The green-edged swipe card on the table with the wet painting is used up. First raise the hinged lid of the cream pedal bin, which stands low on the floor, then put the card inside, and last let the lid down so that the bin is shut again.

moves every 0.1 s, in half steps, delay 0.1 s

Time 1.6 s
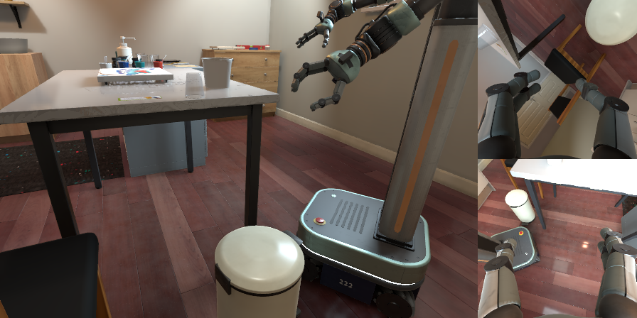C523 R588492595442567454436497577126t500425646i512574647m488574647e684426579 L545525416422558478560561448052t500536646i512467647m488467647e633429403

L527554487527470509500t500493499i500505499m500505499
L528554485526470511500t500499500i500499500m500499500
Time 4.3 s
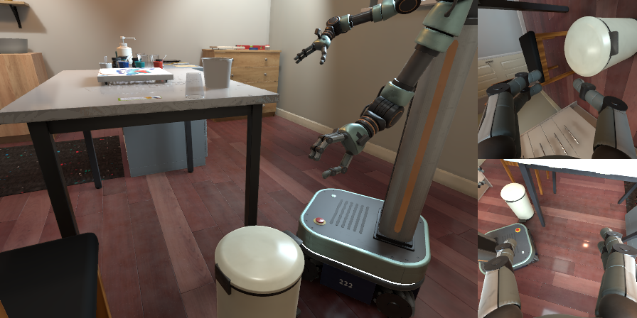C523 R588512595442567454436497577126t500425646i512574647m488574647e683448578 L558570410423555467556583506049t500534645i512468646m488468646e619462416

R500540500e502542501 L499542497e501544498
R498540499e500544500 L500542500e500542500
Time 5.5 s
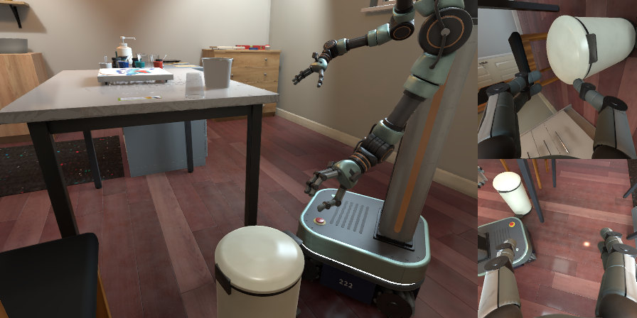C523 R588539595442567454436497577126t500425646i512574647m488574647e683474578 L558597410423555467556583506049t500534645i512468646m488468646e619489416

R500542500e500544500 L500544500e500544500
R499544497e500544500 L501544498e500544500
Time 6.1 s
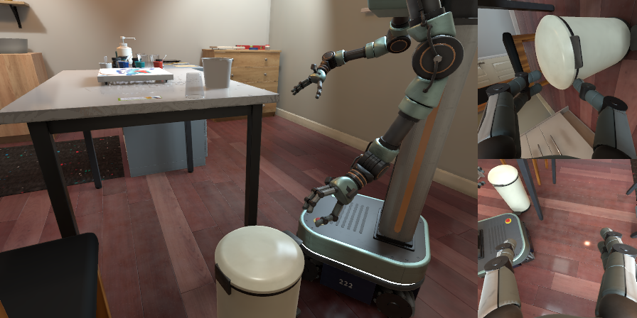C523 R588552595442567454436497577126t500425646i512574647m488574647e683488578 L558610410423554467556583506049t500534645i512468646m488468646e619503416

R498540499e500542500 L500540500e503542499
R499538497e502540501 L501540498e503540499
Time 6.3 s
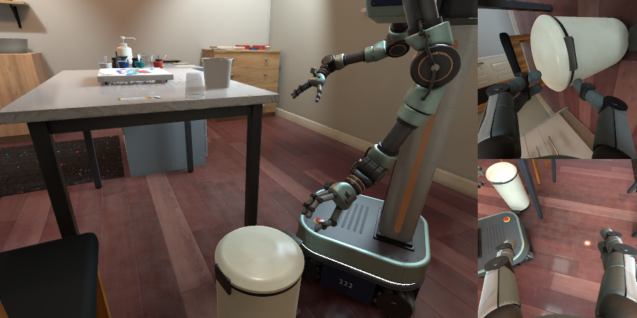C523 R588557595442567454436497577126t500425646i512574647m488574647e683492578 L558614410423554467556583506049t500534645i512468646m488468646e619507416

R501538498e502540501 L500540500e503542499
R501536498e503538504 L500536500e506540496
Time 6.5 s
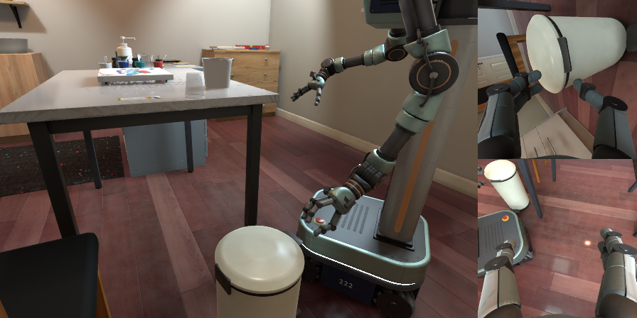C523 R588561595442567454436497577126t500425646i512574647m488574647e683496578 L558619410423555467556583506049t500534645i512468646m488468646e619511416

R500528500e505532507 L500530500e513534493
R500518500e504524505 L501522498e510524494
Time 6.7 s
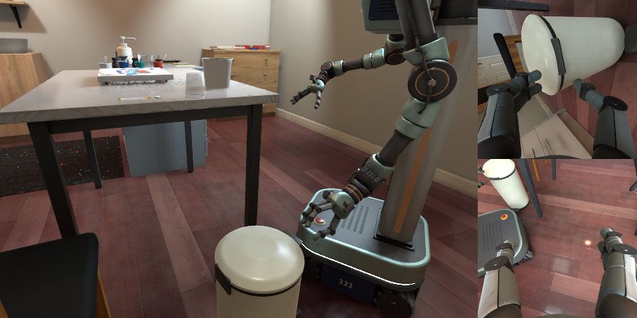C523 R588565595442567454436497577126t500425646i512574647m488574647e683500578 L558622410423555467556583506049t500534645i512468646m488468646e620515415

R500508500 L500510500e504512497
hold
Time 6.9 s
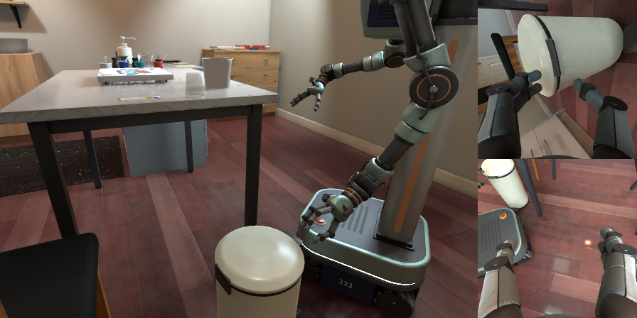C523 R588566595442567454436497577126t500425646i512574647m488574647e684501579 L558624410423555467556583506049t500534645i512468646m488468646e621516415

hold
hold
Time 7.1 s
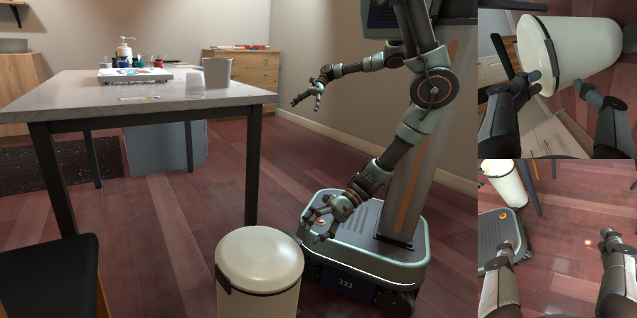C523 R588566595442567454436497577126t500425646i512574647m488574647e684501579 L558624410423555467556583506049t500534645i512468646m488468646e621516415

L484504501
L467510503
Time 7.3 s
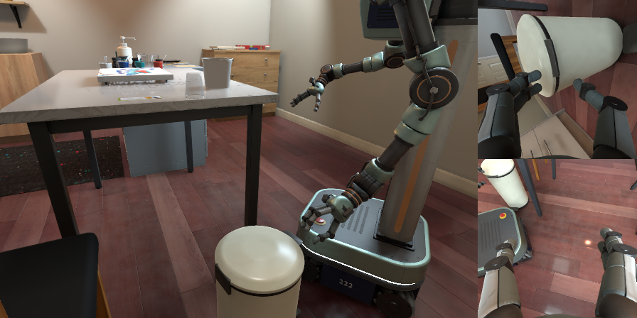C523 R588567595442567454436497577126t500425646i512574647m488574647e684501579 L557624410423555467556583506049t500534645i512468646m488468646e620516415

L448514505
L441516506502500501500
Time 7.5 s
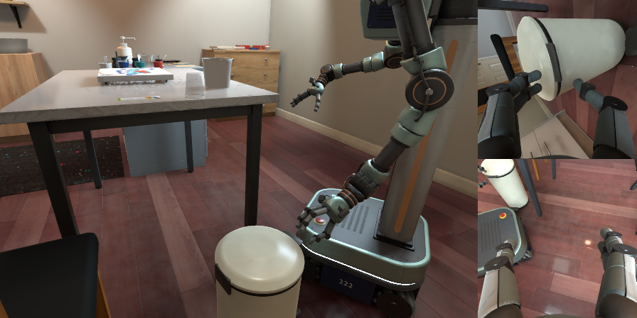C523 R588567595442567454436497577126t500425646i512574647m488574647e684501579 L553626410423554467556583506049t500534645i512468646m488468646e617518416

L441510506
L453504505
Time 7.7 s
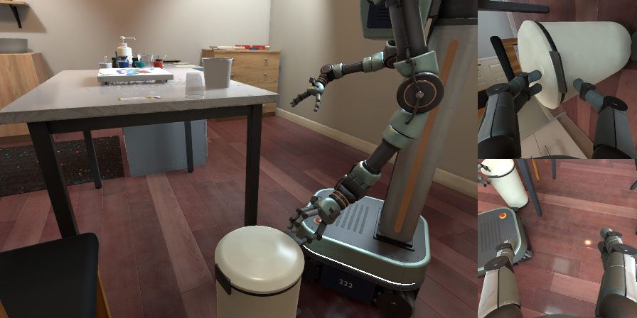C523 R588567595442567454436497577126t500425646i512574647m488574647e684501579 L546627411423554467555583506049t500534645i512468646m488468646e613520416

L470488502
L484472501501498498500
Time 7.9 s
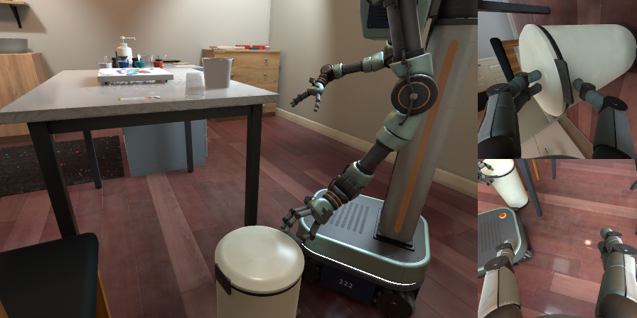C523 R588567595442567454436497577126t500425646i512574647m488574647e684501579 L542626412423554467555583507049t500534645i512468646m488468646e612520416

L492454498504496497500
L493438496504494497500
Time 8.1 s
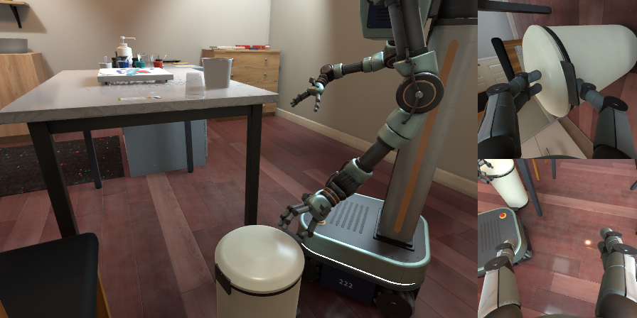C523 R588567595442567454436497577126t500425646i512574647m488574647e683501579 L542622411424556467556582508050t500535645i512468646m488468646e616518413

L488420492505490496500
L481408488505488494500
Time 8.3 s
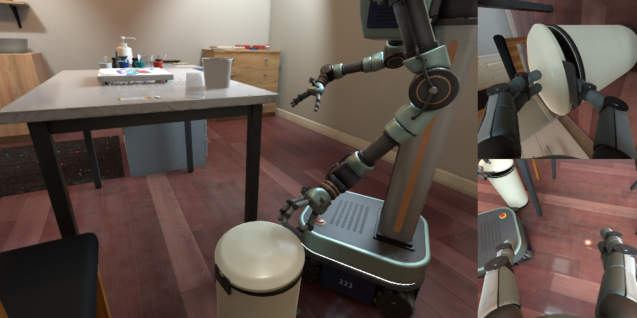C523 R588567595442567454436497577126t500425646i512574647m488574647e683501579 L541615411426557465557581511051t500535646i512468646m488468646e621514409

L473398482505486494500t500498500
L464396477503486495500
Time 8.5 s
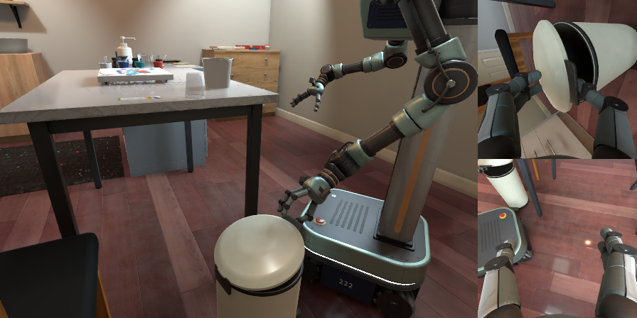C523 R588567595442567454436497577126t500425646i512574647m488574647e683501579 L539605409429560463559579516051t500535646i512468646m488468646e625510404

L456398473501484494500
L448400469500484491500
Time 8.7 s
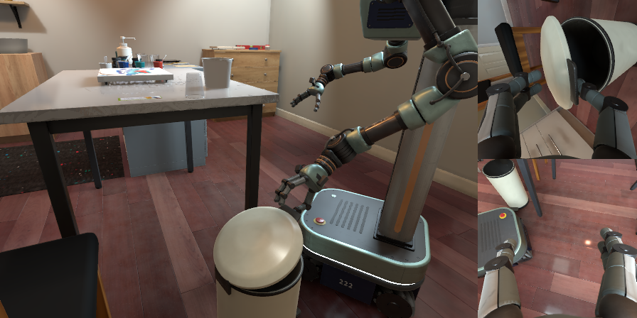C523 R588567595442567454436497577126t500425646i512574647m488574647e683501579 L535594406433562459560578519051t500535646i512468646m488468646e625507398

L444408465498486490500t500497500
L440414460496488491500
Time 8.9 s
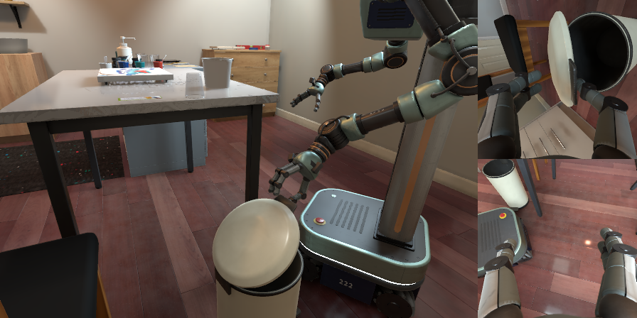C523 R588567595442567454436497577126t500425646i512574647m488574647e683501579 L529585403437564456562575522050t500535646i512468646m488468646e621505390

L432422456494488490500
L426428455493488492500
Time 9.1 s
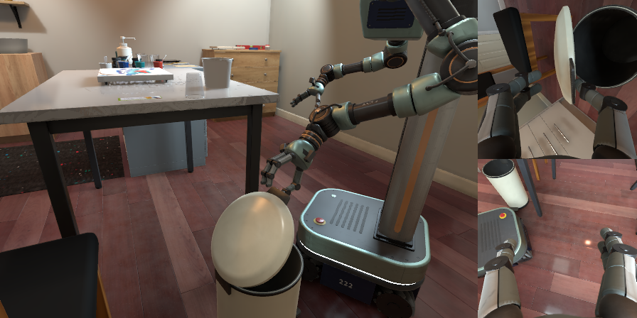C523 R588567595442567454436497577126t500425646i512574647m488574647e683501579 L523577398441566453564574523050t500534646i512468646m488468646e611502381

L422434451491490491500
L419444447491494491500
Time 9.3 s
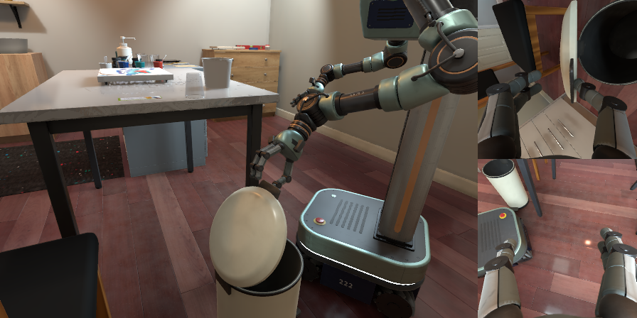C523 R588567595442567454436497577126t500425646i512574647m488574647e683501579 L515570393445566449565572523049t500534646i512468646m488468646e598498372

L414452445491496491500t500498499
L414460445490496493500
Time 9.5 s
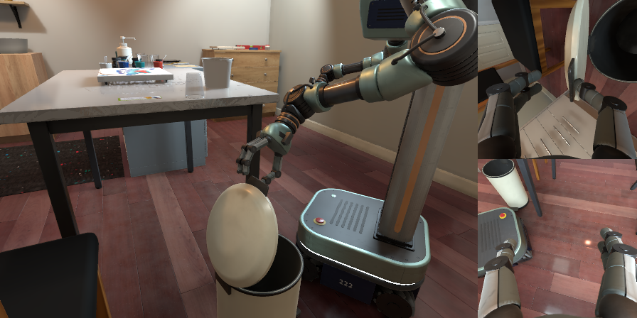C523 R588567595442567454436497577126t500425646i512574647m488574647e683501579 L507565388448566446567571522049t500534646i512468646m488468646e583491365

L416468445491498495500t500498499
L425478453493502496500
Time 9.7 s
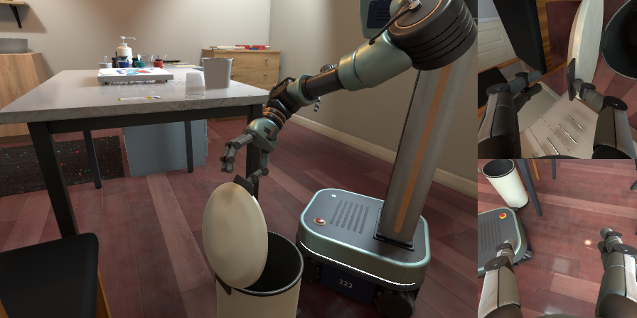C523 R588567595442567454436497577126t500425646i512574647m488574647e683501579 L498562382450566444569570520048t500533645i512468646m488468646e572484362

L440486460495502497500
L453492469496502498500
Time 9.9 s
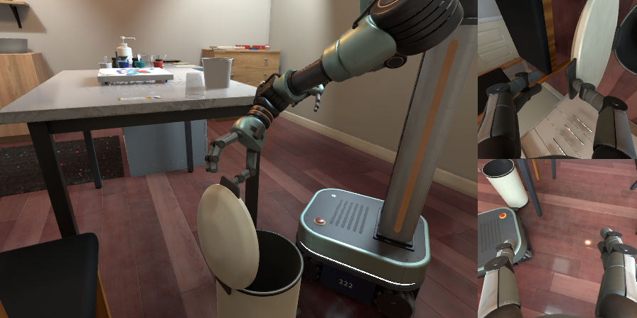C523 R588567595442567454436497577126t500425646i512574647m488574647e683501579 L491560378450565443570569518048t500533645i512468646m488468646e566480362

L467496476496502498500t500501500
L479498485
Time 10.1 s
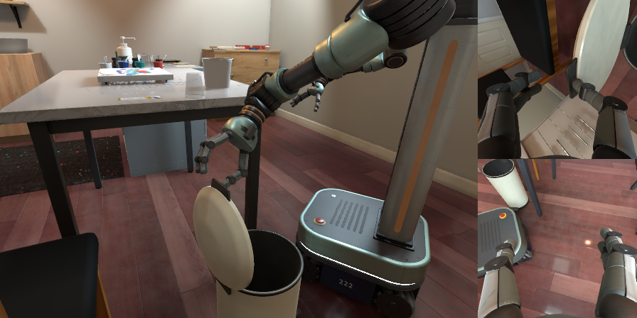C523 R588567595442567454436497577126t500425646i512574647m488574647e683501579 L487560375450565442570569517048t500533645i512468646m488468646e563479362

L490500493
Lt500501501
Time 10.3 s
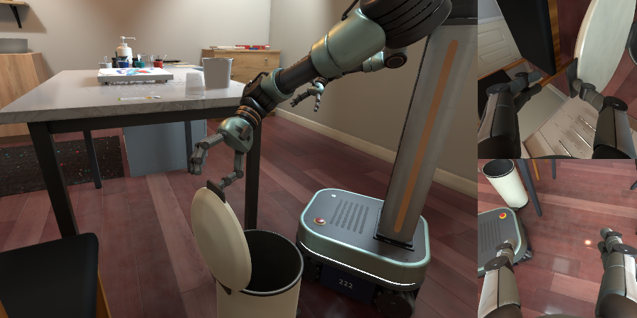C523 R588567595442567454436497577126t500425646i512574647m488574647e683501579 L486560374450565442570569517049t500533645i512468646m488468646e563479362

hold
hold
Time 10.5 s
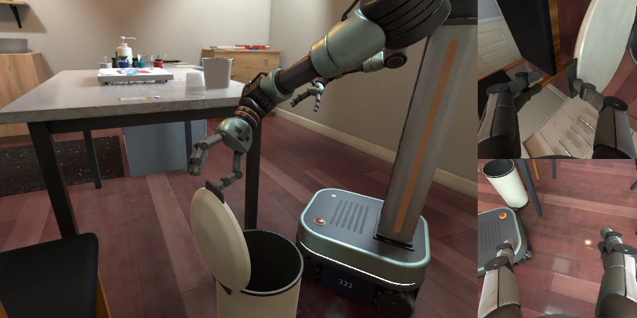C523 R588567595442567454436497577126t500425646i512574647m488574647e683501579 L486560374450565442570569517049t500534646i512468646m488468646e563480362

hold
hold
L504496500
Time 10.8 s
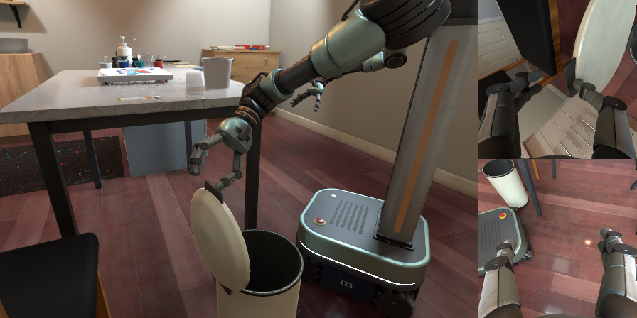C523 R588567595442567454436497577126t500425646i512574647m488574647e683501579 L486560374450565442570569517049t500534646i512468646m488468646e563480362

hold
hold
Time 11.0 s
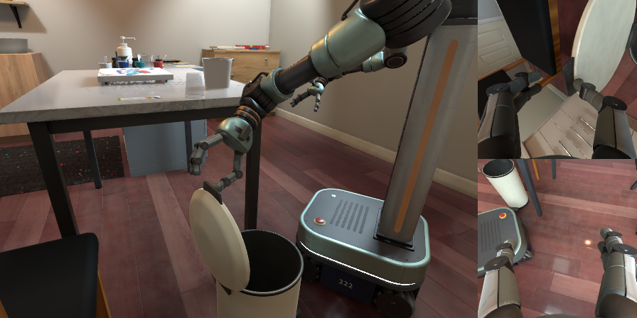C523 R588567595442567454436497577126t500425646i512574647m488574647e683501579 L486560374450565442570569517049t500534646i512468646m488468646e563479362

hold
L492488520500506496500t500502500i500497500m500497500
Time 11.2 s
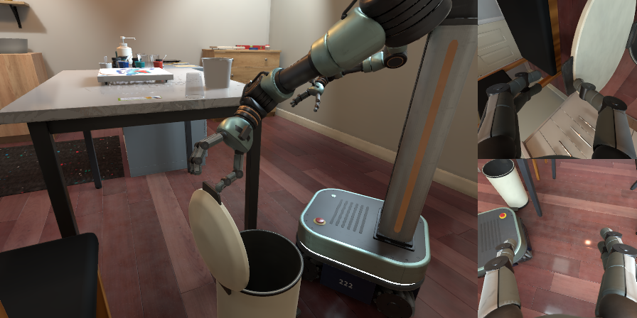C523 R588567595442567454436497577126t500425646i512574647m488574647e683501579 L486560374450565442570569517049t500534646i512468646m488468646e563479362

L478476543499512493500t500511500i500489500m500489500
L461458563499520488500t500519500i500481500m500481500
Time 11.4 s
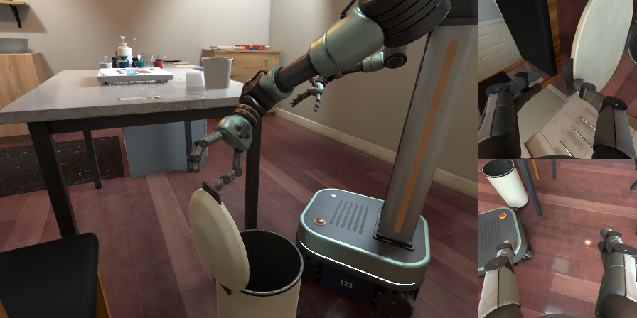C523 R588567595442567454436497577126t500425646i512574647m488574647e683501579 L484558379450566444573567514056t500537646i512464647m488464647e562480362

L447450572499524484500t500522500i500476500m500476500
L434440576499530484500t500526499i500478500m500478500
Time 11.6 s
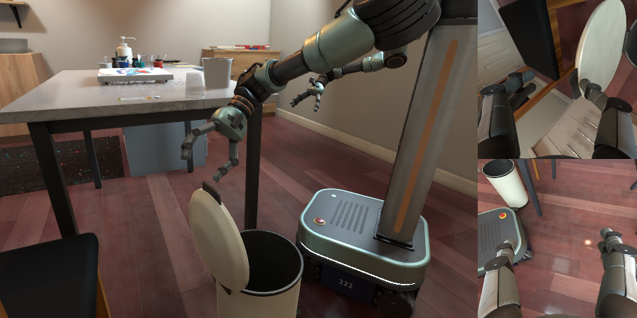C523 R588567595442567454436497577126t500425646i512574647m488574647e683501579 L479553386449568448577563507084t500551646i512450647m488450647e559480364

L429440569499530484500t500520500i500480500m500480500
L423436562501532485500
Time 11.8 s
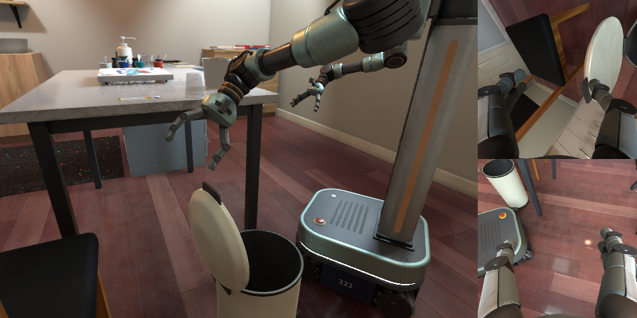C523 R588567595442567454436497577126t500425646i512574647m488574647e683501579 L471547393448571453581559498113t500567646i512436647m488436647e555482366

L424438556503534486500
L422434552505536487500
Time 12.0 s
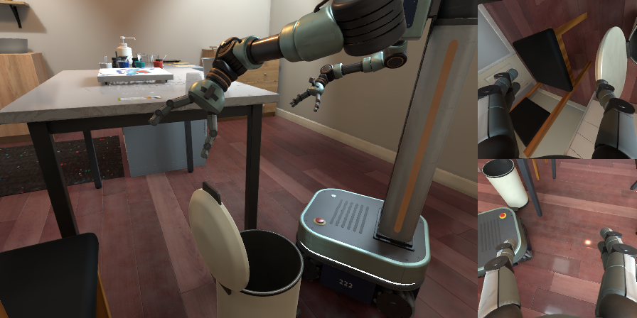C523 R588567595442567454436497577126t500425646i512574647m488574647e683501579 L463541399447575460584554490124t500571646i512430647m488430647e551482369

L426436548507536486500
L435440543509538487500
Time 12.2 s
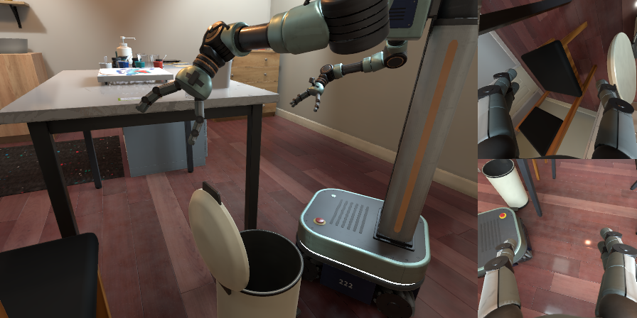C523 R588567595442567454436497577126t500425646i512574647m488574647e684501579 L456535405447578468584550481124t500571646i512430647m488430647e547482371

L443444541510538489500
L451454538511538492500
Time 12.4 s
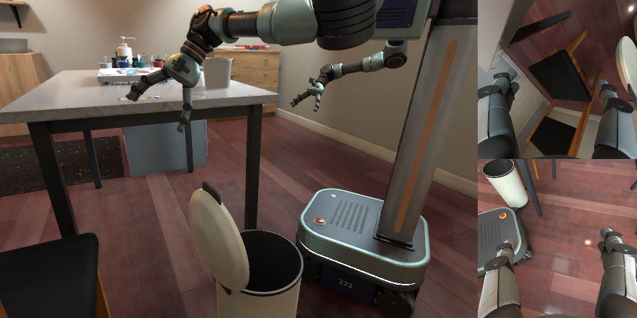C523 R588567595442567454436497577126t500425646i512574647m488574647e684501579 L449529409446582478583547471124t500571646i512430647m488430647e543480372

L458464537514538491500
L466472536514538491500
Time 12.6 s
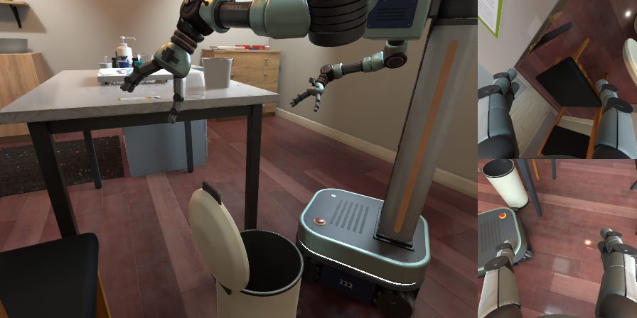C523 R588567595442567454436497577126t500425646i512574647m488574647e684501579 L445525413447584490580546462124t500571646i512430647m488430647e541479374

L474480534514536491500
L476484533515536492500
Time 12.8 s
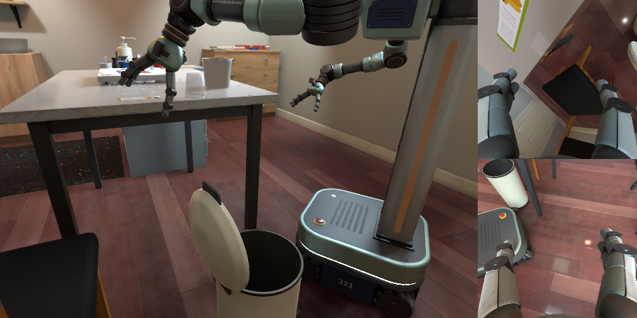C523 R588567595442567454436497577126t500425646i512574647m488574647e684501579 L442523417449586500576545454124t500571646i512430647m488430647e539480375

L479488532515534492500
L481490533515536492500
